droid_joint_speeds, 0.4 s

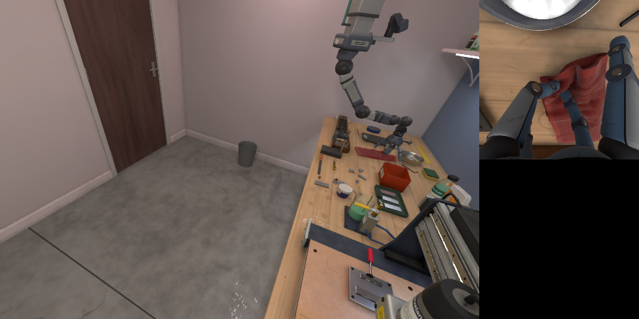R joints 23 34 63 0 -97 135, 449 -189 825, 0 0 -100, -92 -39 0, 3, tips 0 -8 147, 99 0 141, 0 11 148, -95 0 143. Torso joints 492. Base. Camera -706 -1451 1503, 5 83 -56, 100 1 10

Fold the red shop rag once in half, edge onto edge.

[0.00, -0.09, 0.38, 0.01, -0.29, 0.00, 1.00, 0.000, 0.000, 0.000, -0.004, 0.000, 0.000, 0.000, 0.000, 0.000, -0.005, 0.000, -0.004, 0.000, 0.000, 0.000, 0.000]
